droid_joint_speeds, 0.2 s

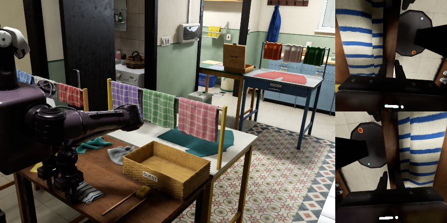R joints 85 15 -124 128 -64 -25 108, 222 -64 15, 0 0 -100, 100 0 0, 19. L joints 83 18 -123 128 -65 -27 107, 221 71 15, 1 0 -100, -100 0 -1, 20. Torso joints 753. Base. Camera -409 -1050 839, 75 56 -34, 61 -79 3

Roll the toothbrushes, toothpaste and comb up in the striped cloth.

[-0.04, -0.04, -0.01, 0.07, -0.04, -0.07, 0.12, 0.82, -0.06, -0.07, -0.01, 0.04, -0.04, -0.07, 0.12, 0.82, 0.000, 0.000, 0.000, 0.00]
